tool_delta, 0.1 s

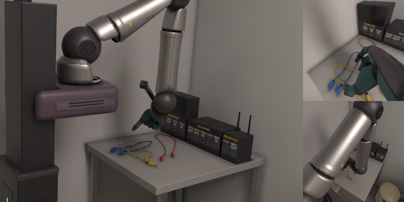R -14 434 1473, -60 74 31, 47 0 89, 41, tips 15 5 122, 16 79 113, 6 43 75, -10 40 66, -22 39 60. Base. Camera 556, 2 22 98, 100 -7 0

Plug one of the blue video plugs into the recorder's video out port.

R497500512510501490486t501512485i501491495m500501500r500500500l500500500
